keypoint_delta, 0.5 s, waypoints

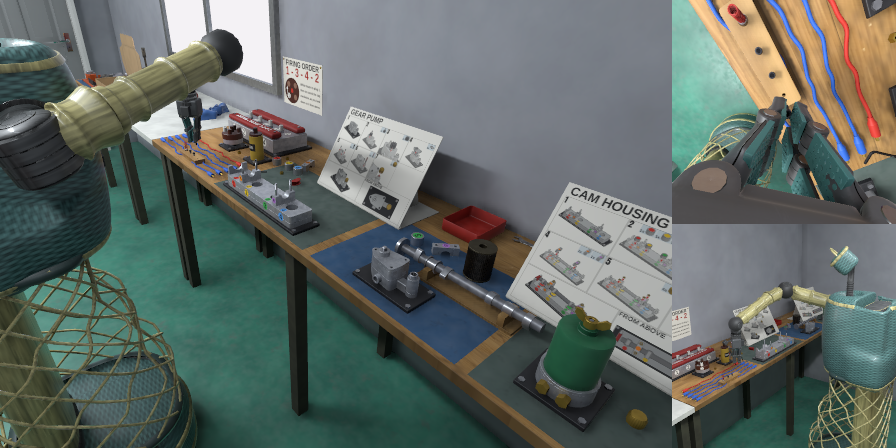R -545 529 1599, 0 100 1, 100 0 -10, 8. Base. Camera 641, 1 49 87, 100 -2 0

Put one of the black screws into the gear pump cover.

R500461501509501502491501493 B500500500
